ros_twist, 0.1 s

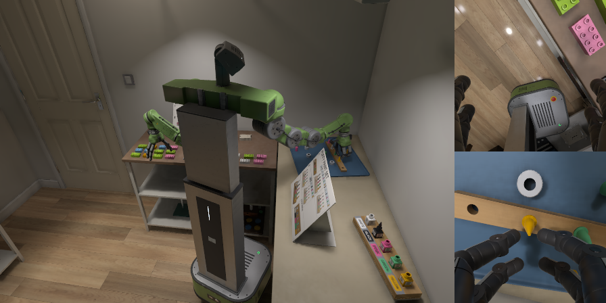R 649 -468 60, 10 -10 -99, 71 70 0, 17, tips 18 -18 146, 18 16 146, -18 17 145, -18 -16 146. L 77 544 121, 0 0 -100, 96 -30 0, 126, tips 18 74 147, 18 -74 147, -18 -74 147, -18 74 147. Base. Camera -964 -636 1061, 71 45 -54, 51 -86 -5

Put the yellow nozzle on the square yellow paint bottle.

right_twist: {linear: {x: 0.003, y: 0.011, z: -0.059}, angular: {x: 0.00, y: 0.00, z: 0.00}}
right_gripper: {position: 0.013}
right_thumb: {thumb_x: 0.000, thumb_y: 0.017, thumb_z: 0.005}
right_index: {index_x: 0.000, index_y: -0.023, index_z: -0.001}
right_middle: {middle_x: 0.000, middle_y: -0.019, middle_z: 0.001}
right_ring: {ring_x: 0.000, ring_y: 0.023, ring_z: -0.001}
left_twist: {linear: {x: 0.000, y: 0.000, z: 0.000}, angular: {x: 0.00, y: 0.00, z: 0.00}}
left_gripper: {position: 0.126}
left_thumb: {thumb_x: 0.000, thumb_y: 0.000, thumb_z: 0.000}
left_index: {index_x: 0.000, index_y: 0.000, index_z: 0.000}
left_middle: {middle_x: 0.000, middle_y: 0.000, middle_z: 0.000}
left_ring: {ring_x: 0.000, ring_y: 0.000, ring_z: 0.000}
cmd_vel: {linear: {x: 0.000, y: 0.000}, angular: {z: 0.00}}
